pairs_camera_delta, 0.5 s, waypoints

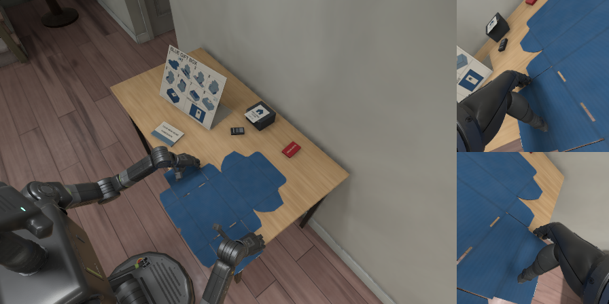R 69 383 1034, -6 61 79, 79 -45 41, 96, tips 15 -12 123, 21 106 124, 5 106 126, -13 107 122, -28 104 102. L -191 101 1231, -6 61 79, -79 46 -41, 96, tips 15 12 123, 21 -106 124, 4 -106 126, -13 -107 122, -28 -104 102. Base. Camera 1091, -1 -56 -83

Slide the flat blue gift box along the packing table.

R: position x=-5 y=-17 z=-7 rotation rx=-0.1 ry=-1.4 rz=-2.0 thumb thumb_x=+0 thumb_y=+0 thumb_z=+0 index index_x=+0 index_y=+0 index_z=+0 middle middle_x=-2 middle_y=-1 middle_z=+0 ring ring_x=+0 ring_y=+0 ring_z=+0 little little_x=+0 little_y=+0 little_z=+0 | L: position x=+3 y=-18 z=-15 rotation rx=-0.6 ry=-0.3 rz=+0.4 thumb thumb_x=+0 thumb_y=+0 thumb_z=+0 index index_x=+0 index_y=+0 index_z=+0 middle middle_x=+1 middle_y=+2 middle_z=+1 | base forward=+0 left=+0 turn_left=+0.0
